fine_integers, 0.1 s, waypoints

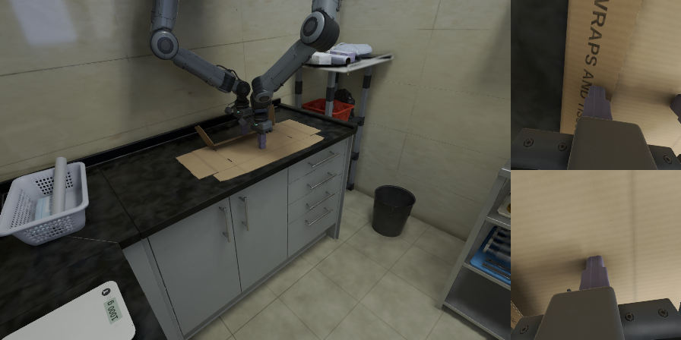R 42 14 815, 0 0 -100, -76 -65 0, 0. L 151 104 839, 0 0 -100, -76 -65 -1, 0. Base. Camera -1046 -55 1338, 86 8 -51, 6 -100 -6
4235,1391,81485,28473,-13178,-28,0,15064,10397,83906,-28494,13113,-39,0,0,0,0

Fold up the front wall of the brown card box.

4144,1402,80794,28508,-13182,-41,6,14295,9851,87006,-28518,13158,-23,0,-8,15,4
